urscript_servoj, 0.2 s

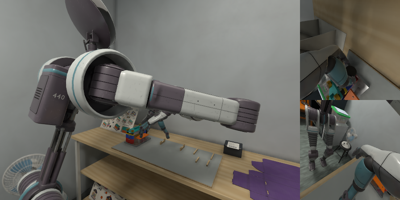R joints 93 46 -88 117 -70 70 114, 476 -55 176, 0 -1 -100, -64 77 -1, 119, tips 21 -28 144, 30 144 145, 5 144 145. L joints 103 23 -125 42 116 -100 88, 750 293 58, -63 -46 -62, 14 -86 49, 24, tips 21 -27 153, 22 -88 155, 9 -56 79. Torso joints 512. Camera -242 -659 550, 73 67 -14, 68 -73 4
servoj([1.6253, 0.8099, -1.5287, 2.0467, -1.2267, 1.2185, 1.9920]) # right
rq_move(0) # right
set_thumb([0.021, -0.028, 0.144]) # right
set_index([0.030, 0.144, 0.145]) # right
set_middle([0.005, 0.144, 0.145]) # right
servoj([1.7947, 0.3938, -2.1746, 0.7268, 2.0234, -1.7391, 1.5438]) # left
rq_move(203) # left
set_thumb([0.021, -0.027, 0.153]) # left
set_index([0.022, -0.088, 0.155]) # left
set_middle([0.009, -0.056, 0.079]) # left
set_torso([0.512])

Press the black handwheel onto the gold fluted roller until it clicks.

servoj([1.8010, 0.4084, -2.1725, 0.7603, 2.0219, -1.7324, 1.5606]) # left
rq_move(235) # left
set_thumb([0.024, -0.057, 0.145]) # left
set_index([0.027, -0.058, 0.146]) # left
set_middle([0.009, -0.056, 0.078]) # left
